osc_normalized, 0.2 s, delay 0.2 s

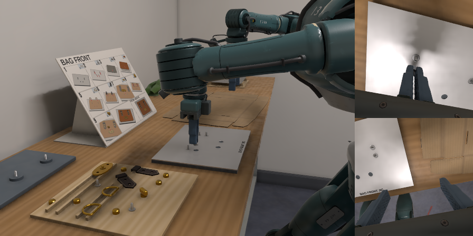R 331 -270 166, 0 0 -100, 0 -100 0, 92. L 408 -32 47, 0 1 -100, -1 -100 -1, 5. Base. Camera 186 831 371, 29 -92 -28, -95 -30 -1

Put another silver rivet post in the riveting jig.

[0.000, 0.000, 0.000, 0.000, 0.000, 0.000, -0.67, 0.000, 0.000, 0.000, 0.000, 0.000, 0.000, 0.99, 0.000, 0.000, 0.000]
